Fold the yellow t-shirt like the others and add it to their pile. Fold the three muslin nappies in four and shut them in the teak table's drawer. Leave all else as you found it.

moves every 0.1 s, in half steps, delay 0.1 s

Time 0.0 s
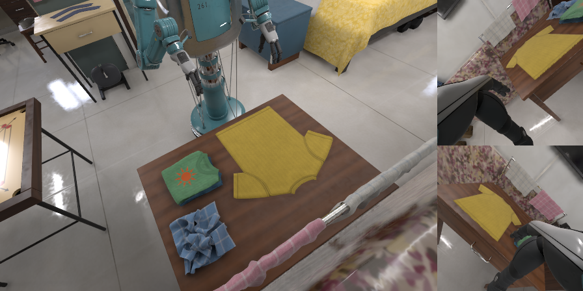C554 R458633422500600500552500415096t515488623i521606624m504606625e398630473 L541640471500600500448500585096t515512623i521394624m504394625e538633551

hold
B503498500
B512494500
B524488500
B535482500
B544478500
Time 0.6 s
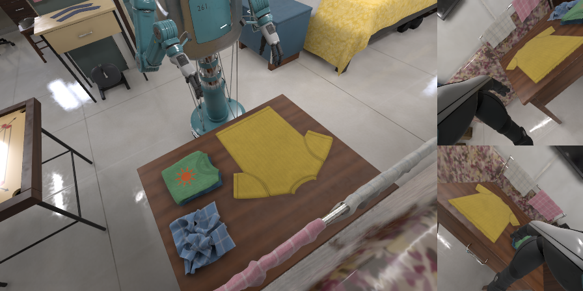C554 R458633414500600500552500415096t515488623i521606624m504606625e398630468 L542640464500600500448500585096t515512623i521394624m504394625e539633546

B550474500
B554472500
B555472500
B552474500
B547476500
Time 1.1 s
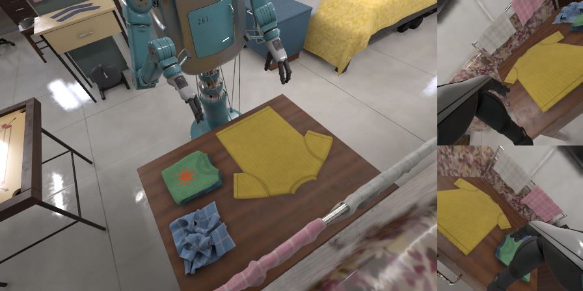C554 R461634382500600500552500415096t515488623i521606624m504606625e400630437 L544640431500600500448500585096t515512623i521394624m504394625e541633515

B540480501
B531484501
B520490500
B508496499
hold
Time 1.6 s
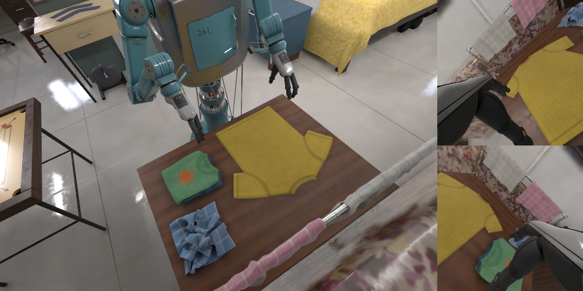C554 R462634362500600500552500415096t515488623i521606624m504606625e402630414 L546640412500600500448500585096t515512623i521394624m504394625e543633492

hold
hold
hold
hold
hold
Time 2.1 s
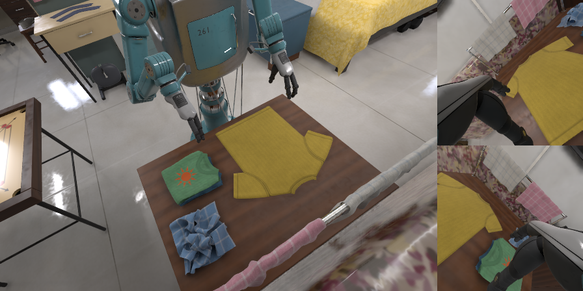C554 R462633363500600500552500415096t515488623i521606624m504606625e402630414 L546640412500600500448500585096t515512623i521394624m504394625e543633492

R513502509t500502500i500499500m500499500 L507500493500504500500t500498501i500502501m500501500
R527502517500498500500t500508502i500495501m500497500 L515498486500510500500t500492502i500505501m500503500
R537502523t500504501i500497501m500497500 L518498481500514500500t500498500i500502500m500501500
R540502527500496500500i500498501 L519498479500516500500t500489502i500508502m500507500
R543502532t500499500m500497500 L523498477500516500500t500501500i500500501m500503500
